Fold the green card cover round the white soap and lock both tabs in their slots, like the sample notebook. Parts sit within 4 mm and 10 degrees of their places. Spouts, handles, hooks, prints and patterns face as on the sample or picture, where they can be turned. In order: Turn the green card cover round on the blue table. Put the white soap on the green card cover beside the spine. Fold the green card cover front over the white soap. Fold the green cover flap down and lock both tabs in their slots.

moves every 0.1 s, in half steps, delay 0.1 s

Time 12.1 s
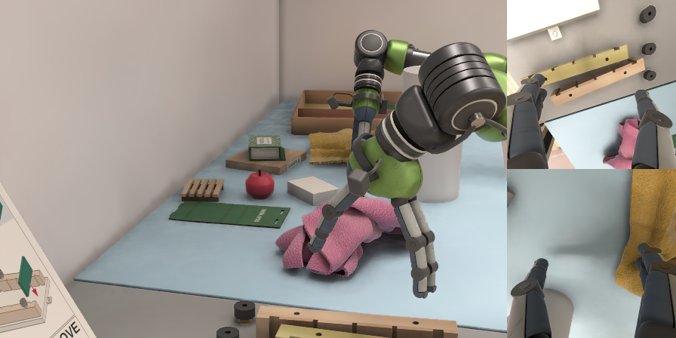C517 R559613647492600501511500599126t500425646i512574647m488574647e650563644 L535589453487599498421491561126t500575645i512426647m488426647e624562490

R502498501 L502498501
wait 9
R504494501 L504492501
R504482501e498480501 L504478501e498480501
R502464501e496462501 L502460501e498462501
R502444501e496448501 L502444501e496448499
R502438501e496446501 L503438503e496446499
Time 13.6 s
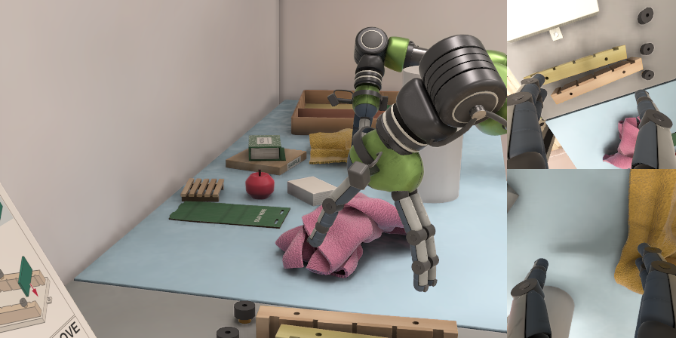C517 R559609647492600501511500599126t500425646i512574647m488574647e650558644 L535585452487599498421491561126t500575645i512426647m488426647e624558490

R504442501e496446501 L505442503e496448499
R502446501e496446501 L502446501e498448501
R502450501e496446501 L502448501e498448501
R502448501e496446501 L502448501e498448499
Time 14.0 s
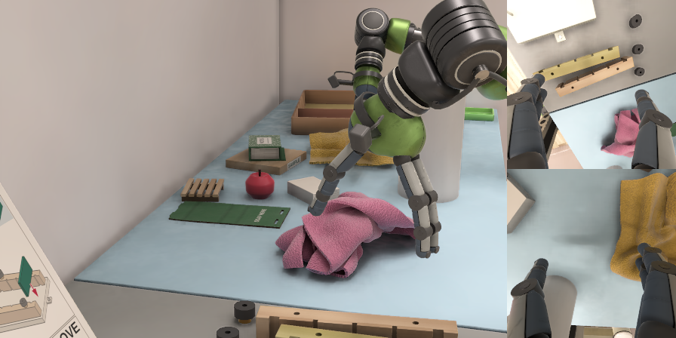C517 R560598647492600501511500599126t500425646i512574647m488574647e650549644 L535575453487599498421491561126t500575645i512426647m488426647e623548490

R502454501e498448501 L502454501e498450501
R504468501e498454501 L504468501e501458502
hold
hold
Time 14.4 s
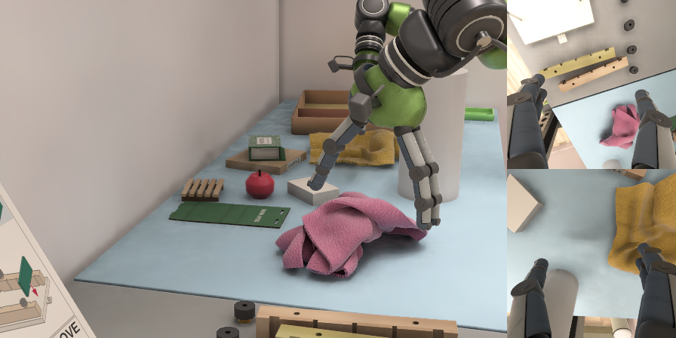C517 R560591647492600501512500599126t500425646i512574647m488574647e650542644 L535568453487599498421491561126t500575645i512426647m488426647e624541490

hold
hold
hold
hold
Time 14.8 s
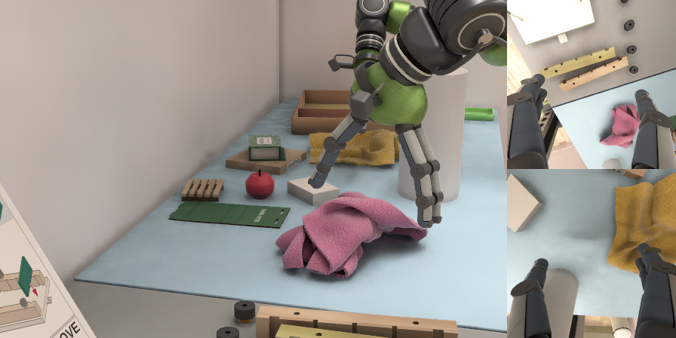C517 R560591647492600501512500599126t500425646i512574647m488574647e651542644 L535568453487599498421491561126t500575645i512426647m488426647e624541490

R511494501501500502500t500505500i500495500m500495500 L503492512495510504500t500498501i500502501m500502501
R518492504 L504490522489520507500t500492503i500506502m500506502
R522490504499498504500 L502486539482538511500t500497501i500502501m500502501
R522490506499498504500t500504500i500496500m500496500 L502484551478552516500t500492503i500506502m500506502
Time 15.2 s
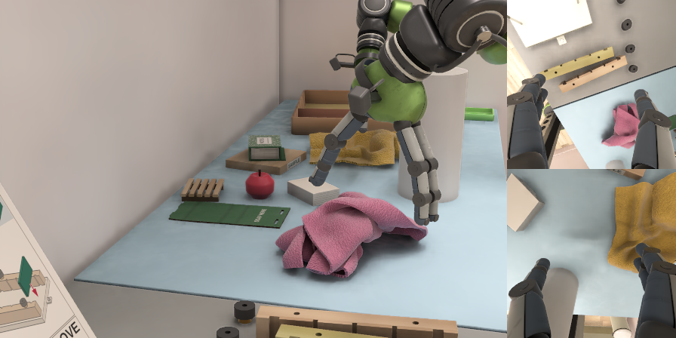C517 R561591647491600501511500599122t500430646i512569647m488569647e653543644 L535567455484599495427491567125t500571647i512429648m488429648e625543492

R526490505499498504500t500503501i500498501m500498501 L501484564474562518500t500487503i500510503m500510503
R531490506501498504500t500514503i500490502m500490502 L501488570472564520500t500486503i500511503m500511503
R539488508502498506500t500503501i500498501m500498501 L502492574470566521500
R546488508500498506500t500512502i500491502m500491502 L500496577470566521500t500513495i500491496m500491496
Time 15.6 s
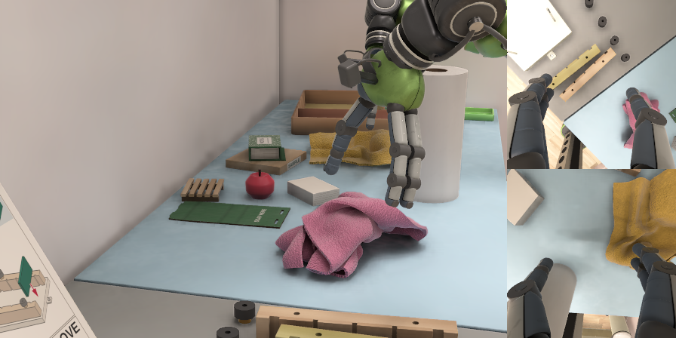C517 R565589648488599501510500599108t500438648i512563648m488563648e658547643 L534565465470595488457498590103t500558650i512438650m488438650e628547498

R550486509500496506500t500497499i500502499m500502499 L501498579470566519500i500489496m500489496
R550488509500496506500t500507500i500494500m500494500 L501500581470566521500
R550490509500496508500t500496499i500504499m500504499 L500504583470564521500t500505498
R550492509500498508500t500505500i500497500m500497500 L500508583469564523500
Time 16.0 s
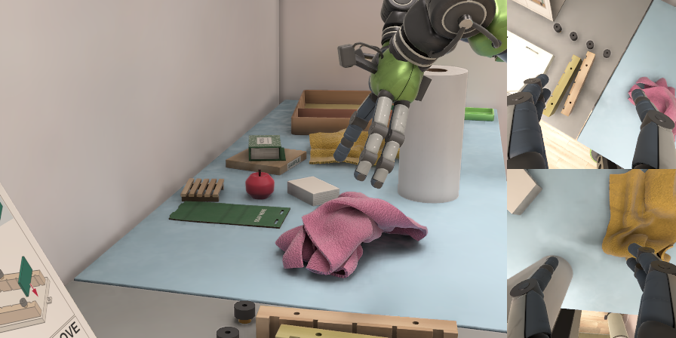C517 R573587649484599501508500600101t500442648i512560648m488560648e666552643 L533565479453587486496513599126t500572645i512429647m488429647e631551505

R552494509500498506500t500492498i500505498m500505498 L500512583469562525500
R555496510500498506500i500504498m500504498 L500514585468562527500
R555496510500496506500 L500516583468562527500
R553498511502496506500 L499516581468564525500
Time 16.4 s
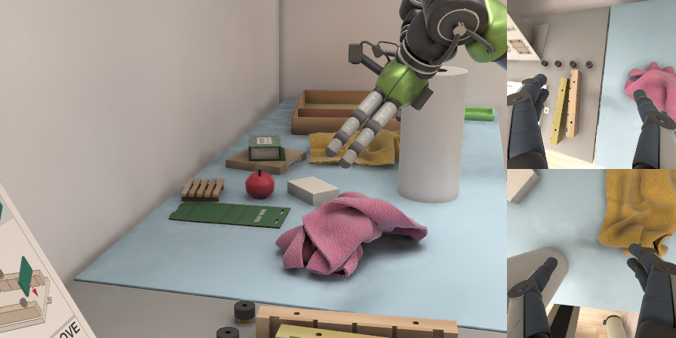C517 R582586651479598501507501600110t500436646i512563647m488563647e675557642 L532567494436576492529534589126t500573645i512428647m488428647e637555512

R550500509502496506500i500501500m500501500 L498520577467564524500
R550504509500498508500 L498520575466564522500
R550506509500498508500 L497522571466564520500
R550506507500496508500 L498522569465564518500
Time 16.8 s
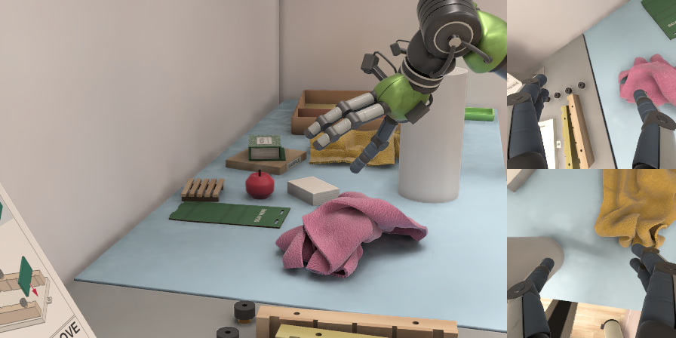C517 R591586653475597501504500600114t500434646i512565647m488565647e684560640 L531570508425566505553556563126t500573645i512428647m488428647e641558516

R545506506502496506500 L499522565467566517500
R539506506502498506500 L498522561467566515500
R531508506499498504500 L498522554468566513500
R524508506499498504500 L497522551470564510500
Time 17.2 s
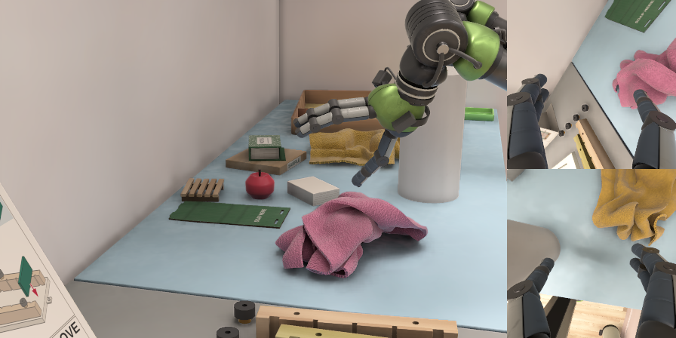C517 R598588654471596501503500600114t500434646i512565647m488565647e691562638 L530575520424561523565572525126t500573645i512428647m488428647e641558519

R522508504 L498516538477552506500
R519506503501498504500 L499512527483538505500
R515502502 L502504514490522503500
hold
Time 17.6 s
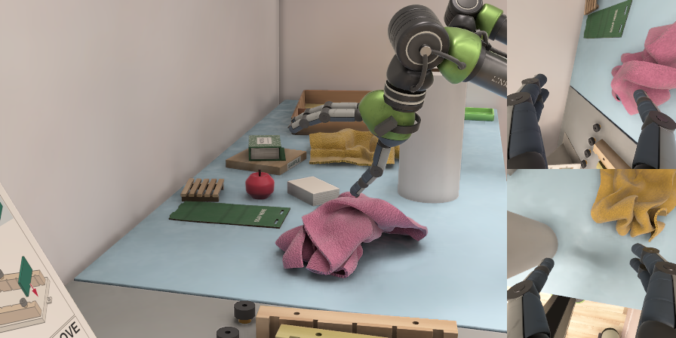C517 R602589654469595500501500600114t500434646i512565647m488565647e695563637 L530578527430562537565576495126t500573645i512428647m488428647e639557520

hold
hold
R502500499
hold
hold
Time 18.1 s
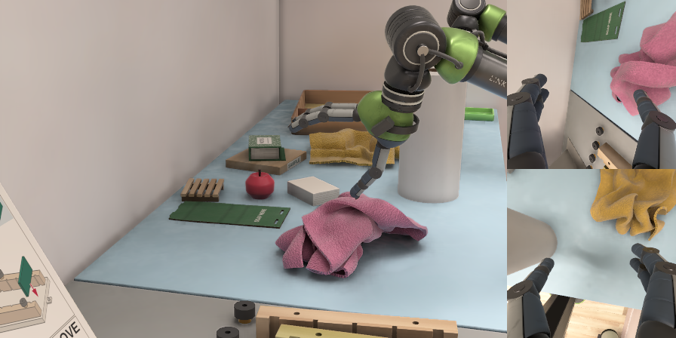C517 R602589654468595500501500600114t500434646i512565647m488565647e695563637 L530578527431562538564576492126t500573645i512428647m488428647e638557520

hold
R504498501 L504496501
hold
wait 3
B504498502
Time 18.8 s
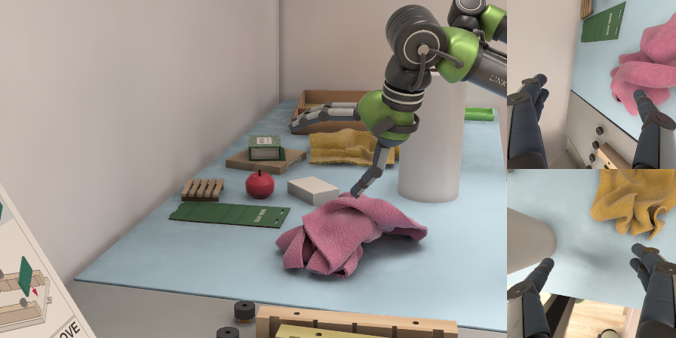C517 R602589655468595500501500600114t500434646i512565647m488565647e695563637 L530578527431562538564576492126t500573645i512428647m488428647e639557520

B512494504
B521490508
B530487511
R496504507 B537483513
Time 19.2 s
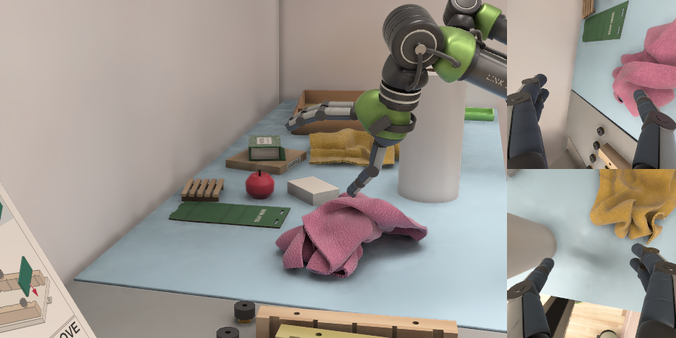C517 R597589657468595500499500600114t500434646i512565647m488565647e687563643 L527577528430562537564576494126t500573645i512428647m488428647e633557524

B543480515
B548478518
B552477519
B554476520
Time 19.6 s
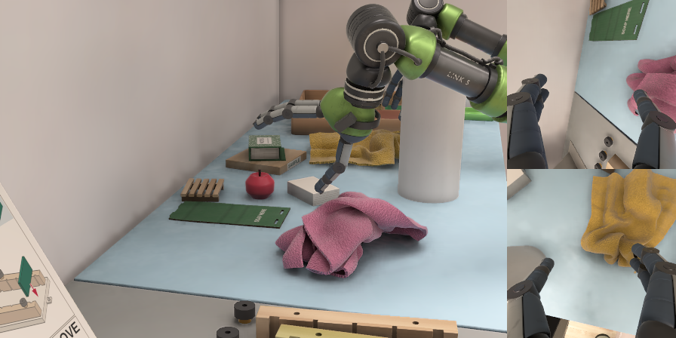C517 R576589666469595498495500600114t500434646i512565647m488565647e667563657 L512578535429562533565576497126t500573645i512428647m488428647e619557536

B555475520
B555475521
B554476520
B550478518
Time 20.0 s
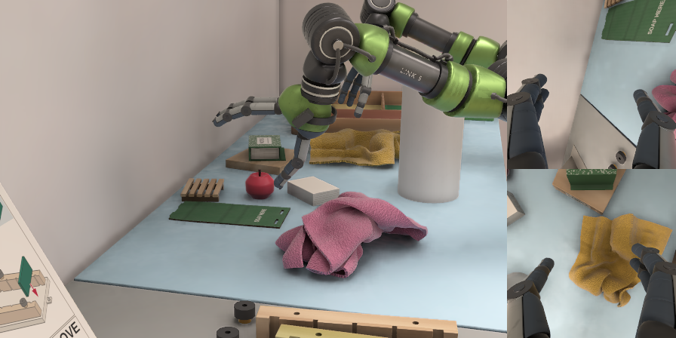C517 R551589675469595496488500599114t500434646i512565647m488565647e643563671 L496578540427562529565576501126t500573645i512428647m488428647e602557548

B545480516
B539482515
B533485513
B525488509
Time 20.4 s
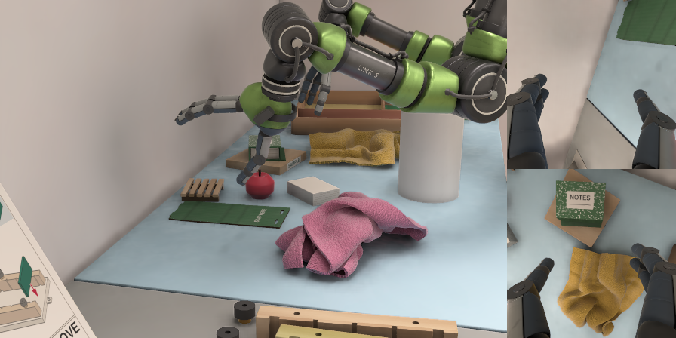C517 R531590682469595495484500599114t500434646i512565647m488565647e624563681 L482578544426562525565576504126t500573645i512428647m488428647e590557556

B517492506
B508496503
hold
hold
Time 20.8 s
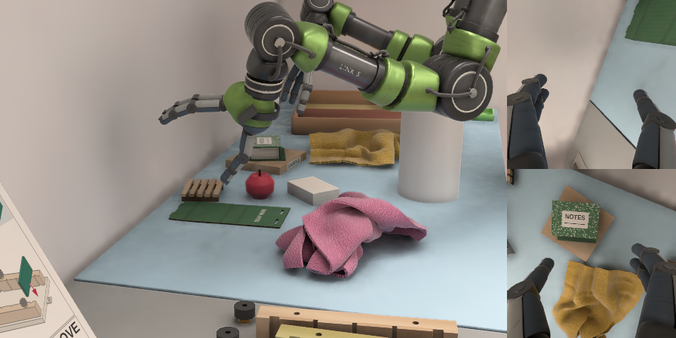C517 R524590684469595494482500598114t500434646i512565647m488565647e619563683 L478578545425562524565576505126t500573645i512428647m488428647e586557558

hold
L500500500
hold
hold
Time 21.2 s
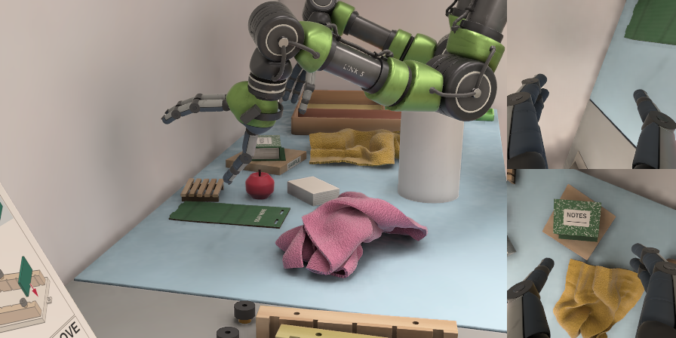C517 R526589683469595495482500598114t500434646i512565647m488565647e619563683 L479578544425562524565576505126t500573645i512428647m488428647e586557558

hold
hold
hold
R505498490500498500500t500499500 L504498504496510500500
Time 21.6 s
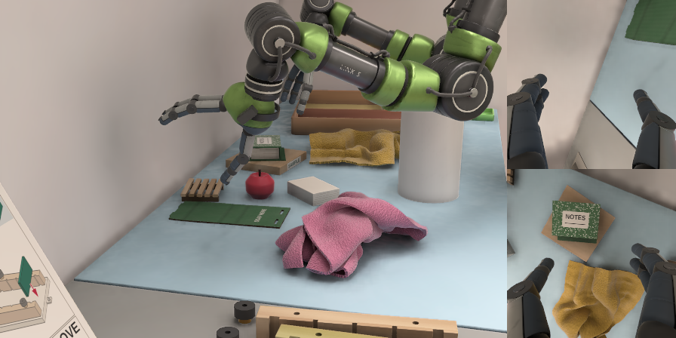C517 R525589683469595494482500598114t500434646i512565647m488565647e619563683 L478578545425562524565576505126t500573645i512428647m488428647e586557558

R504500480500496500500 L505500508490522503500
R504502470500496500500 L505504516482538503500
R505502463500494500500 L508506521474552506500
R508502453500494500500 L510508527470562506500
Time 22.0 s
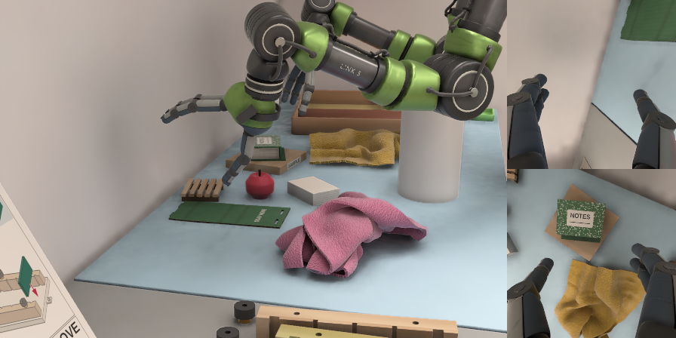C517 R525590679469595494480500598115t500433646i512565647m488565647e620563683 L479578546429563531563577489126t500573645i512428647m488428647e585557558

R512504443500492498500 L510512529468566506500
R511506437500490498500 L512518531468566506500
R511506433500490500500 L513522533468566506500
R511506433500490500500 L513526535468568506500
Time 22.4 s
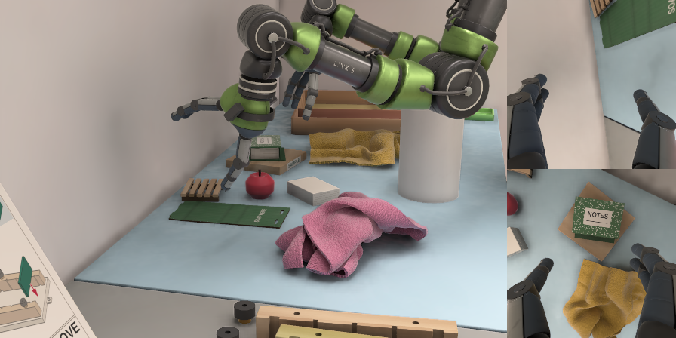C517 R527590669470595493475500597115t500433646i512565647m488565647e621563681 L480581552442567545548573452126t500573645i512428647m488428647e584556559

R511508431500492500500 L511528537468568506500
R511508431500492498500 L511530539468568506500
R511510431500492498500 L513534539468566506500
R511510433500492500500 L513536541469566508500
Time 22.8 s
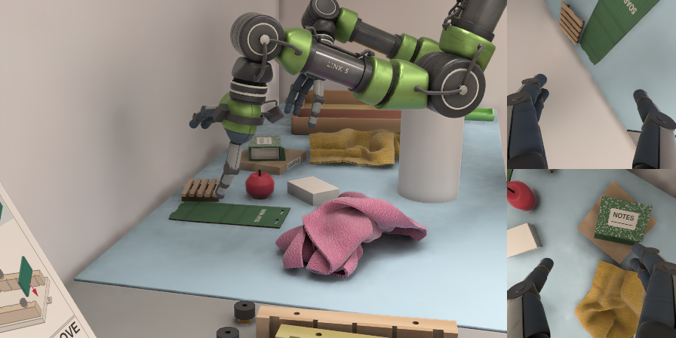C517 R528592657471595492470499595115t500433646i512565647m488565647e622563679 L482587559460575552519563424126t500573645i512428647m488428647e583556562

R511512433498492500500 L513536541469566508500
R511512433498490500500 L513536541468566506500
R511514433498490500500 L513538541468566506500
R511514433500492500500 L513538541468566506500
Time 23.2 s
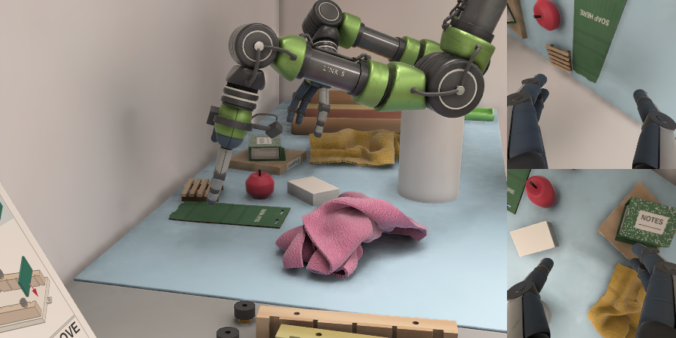C517 R530594644472596490465499594115t500433646i512565647m488565647e622563677 L485594566478584550482546413126t500573645i512428647m488428647e584557565

R511516433500492498500 L513540539469566508500
R511514433500492498500 L513538539468568506500
R509516435500490500500 L513538539470568506500
R509518435500490500500 L513534539470566506500
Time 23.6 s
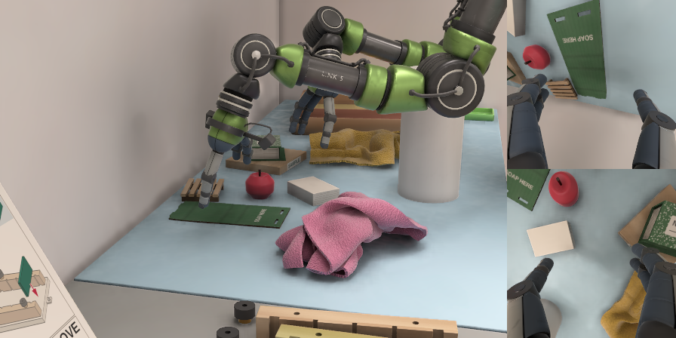C517 R531597632474596489460499592115t500433646i512565647m488565647e621563675 L487601572493592538445529421126t500573645i512428647m488428647e586558569

R511520435500490500500 L513536537469566508500
R511522437498490498500 L513532535469566508500
R511522439498492500500 L513530535469566508500
R508518449498492500500 L511526533471566508500
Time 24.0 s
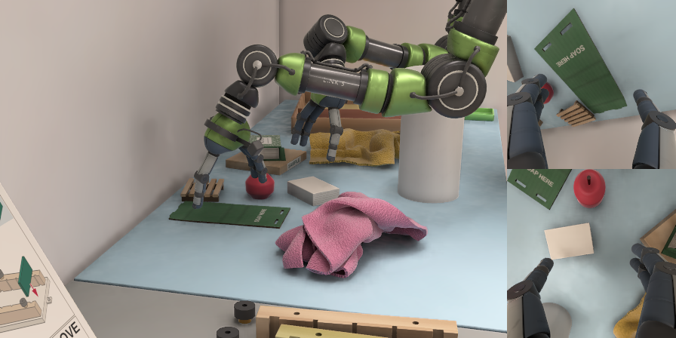C517 R533601621475596488455500589115t500433646i512565647m488565647e619562673 L489608578502598521416513447126t500573645i512428647m488428647e590559572

R507516457500492500500 L510524529470562506500
R506514467 L508518521476552506500
R506512473500496500500 L505512516482538503500
R505508484 L505506510490522503500
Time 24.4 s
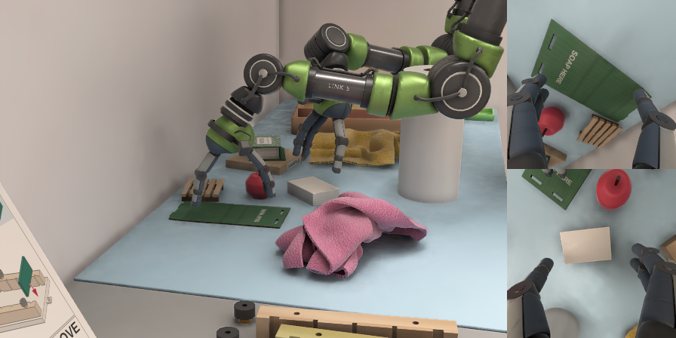C517 R534604613475596487451500587115t500433646i512565647m488565647e617562671 L490612583502600503402503479126t500573645i512428647m488428647e592560574

R503502492500498500500
hold
hold
hold
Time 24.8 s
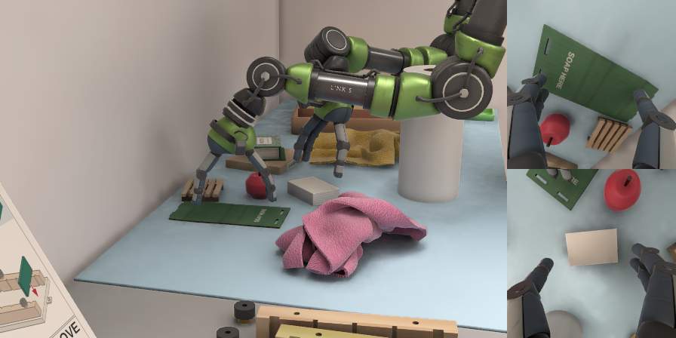C517 R534605611476596487450500587115t500433646i512565647m488565647e616562671 L491613583502600500401502485126t500573645i512428647m488428647e593560574

hold
hold
R502498502
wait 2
R498514500t500502500i500498500m500498500 L504514500
R494532498t500509502i500493502m500493502 L504528500
R490550497t500503501i500497501m500497501 L504532500
R490556495498498500500t500510501i500492501m500492501 L502526500502498500500
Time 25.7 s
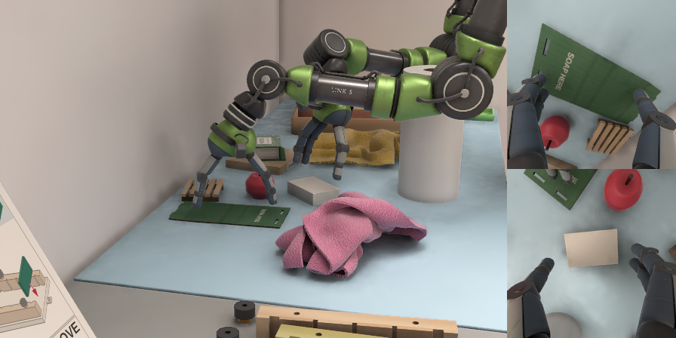C517 R533609611476596487451500587107t500438647i512562647m488562647e616562670 L491616583502600500401502485126t500573645i512428647m488428647e593560574

R490550495t500499499i500500499m500500499 L502520502
R494536494t500506500i500496500m500496500 L502514502
R498520496500500500500t500494499i500505499m500505499
Rt500495499
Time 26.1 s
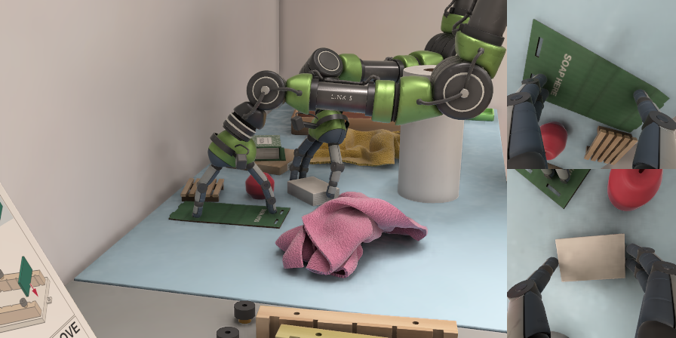C517 R531617610476596486450500586099t500442647i512558647m488558647e614561669 L491619583501600501401501484126t500573645i512428647m488428647e593560574

L504504500t500500501
Rt500502499i500497499m500497499
R500498502t500511500i500489500m500489500
Rt500511500i500488500m500488500
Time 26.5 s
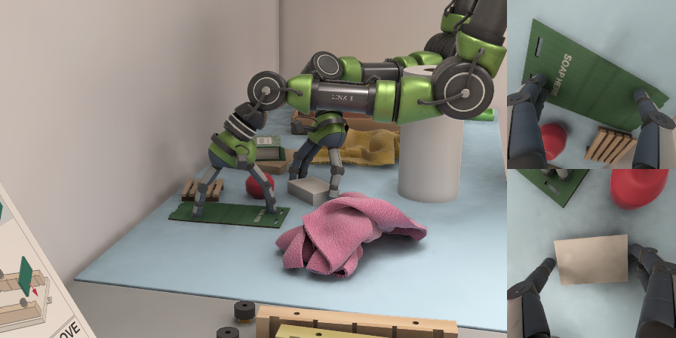C517 R531618610476596486450500586104t500439646i512560647m488560647e614561669 L491619583501600501401501484126t500573646i512428647m488428647e593560574

Rt500511500i500488500m500488500
Rt500502500i500498500m500498500
Rt500511501i500493501m500493501
Rt500520501i500487501m500487501
Rt500523500i500484501m500484501
Rt500522499i500482500m500482500
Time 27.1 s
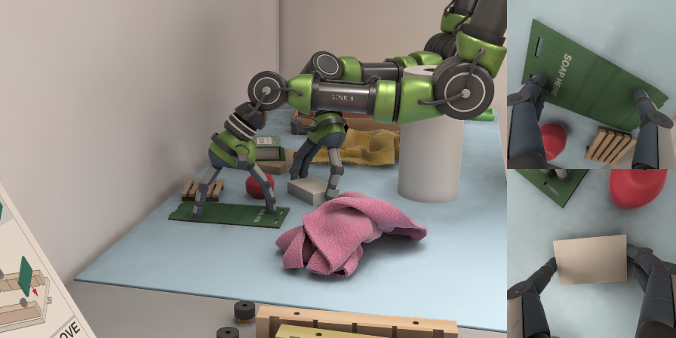C517 R531618610476596486450500586091t500446646i512554647m488554647e614561669 L491619583501600501401501484126t500573646i512428647m488428647e593560574

Lt500499500
Ri500481500
Lt500499499
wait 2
R502496500 L508504495500490498500
R502494500 L511504489500478498500t500500501
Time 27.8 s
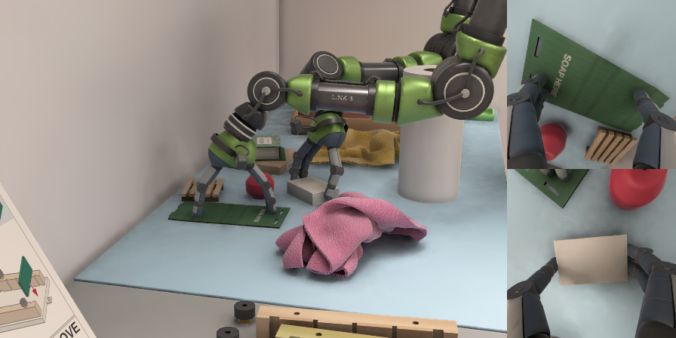C517 R531618610476596486450500586091t500446645i512554647m488554647e614561669 L491619583501600501401501484126t500573645i512428647m488428647e593560574

R502492500 L515504483500464498500
R502490500 L517504481500458498500t500499501
R502490500 L518504479500454498500
R502490500 L520504476500452498500t500498501
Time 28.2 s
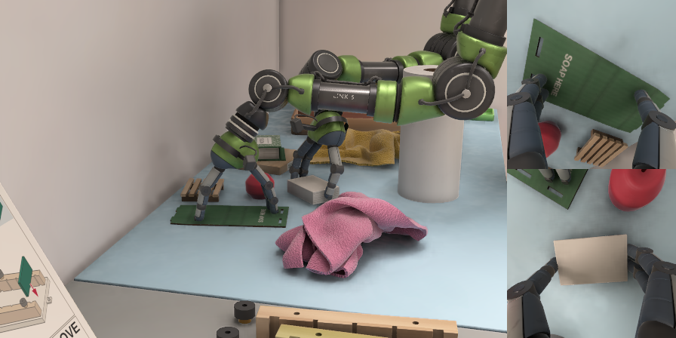C517 R531617610476596486450500587091t500446645i512554647m488554647e614561669 L492619581501600501407501464126t500574645i512428647m488428647e594560574

R504490498 L522504476500452498500m500500499
R506490494 L524504478500452498500i500500499
R507490491 L526504478500452498500
R507490489 L527504480500452498500t500497501
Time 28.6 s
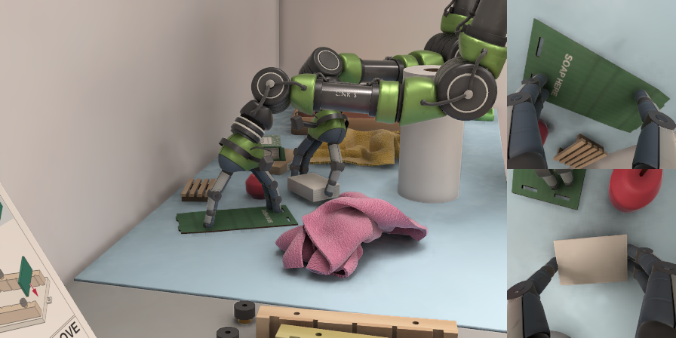C517 R531615609476596486450500586091t500446645i512554647m488554647e614561669 L496619577500600502421501439126t500574645i512429646m488429646e595561574

R507490489 L527504480500452496500i500499500m500500501
R507492489 L529504480500454496500t500497502
R505492490 L527504482500456498500
R505494490 L525504486502462498500t500499501i500498500m500498500
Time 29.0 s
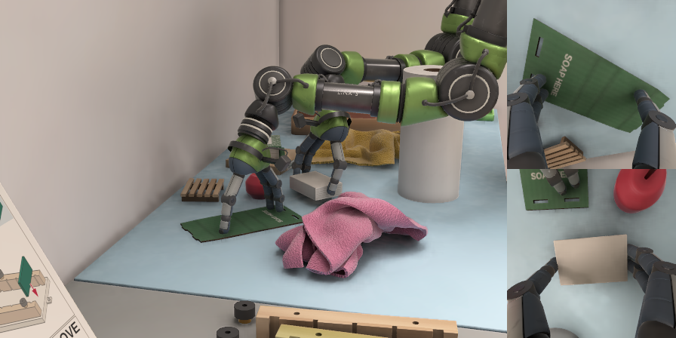C517 R532614607476596486450500587091t500446645i512554647m488554647e614561669 L500619573500600501441501420126t500574645i512428646m488428647e596561574

R505494490 L519498491502474498500m500497500
R507494489 L514490495t500500501
R507494489 L508478497
R505494488 L502466498502500498500t500496500i500506500m500505500
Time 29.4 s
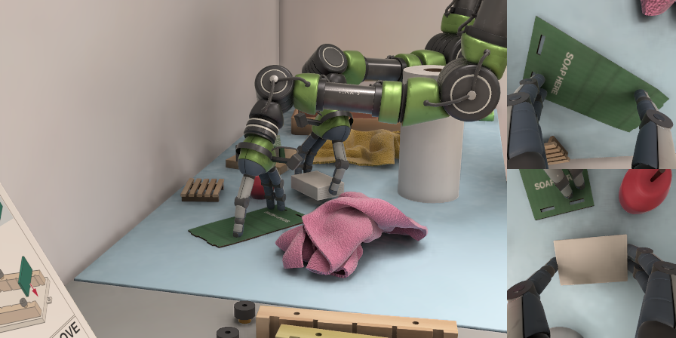C517 R533613605476596486450500586091t500446645i512554647m488554647e614561668 L502619571500600502453501412126t500574646i512426646m488425646e596561573

R496492478 L489464491506506494500t500489499i500514501m500513500
R481488465 L479472482513514489500
R462486445500498500500 L464476469519520485500t500491499i500511500m500511500
R447486430500492500500 L455478461525524480500t500497500i500504500m500504500
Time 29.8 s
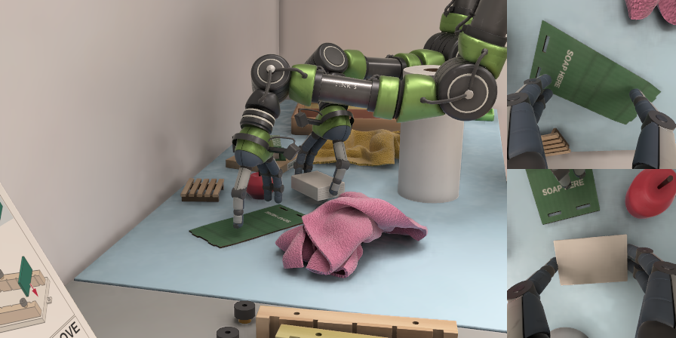C517 R531612601476596486450500586091t500446645i512554647m488554647e610559665 L500613570505600506449508415109t500564646i512438647m488437647e591559572

R436488425500482500500 L449476456526528478500t500496500i500503500m500504500
R433494431500474500500 L448476454528528478500i500502500m500502500
R437502441498476500500 L448474454528528478500t500490501i500507501m500507501
R448508452498482500500 L451474458527528480500t500499500i500502500m500501500
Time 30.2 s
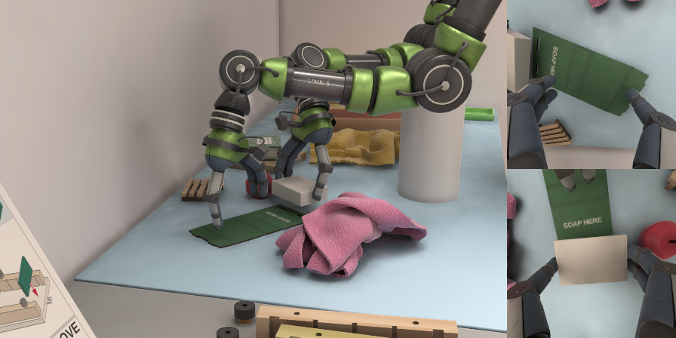C517 R519611588478596484440500580091t500446645i512554647m488554647e594551654 L491610562521596521438529427100t500559646i512443647m488442647e575552567

R461510465 L457476463523526482500t500492501i500507501m500507501
R472508476 L466480473519520487500t500503499i500497499m500498499
R487504489 L481486483511512491500
R496500496
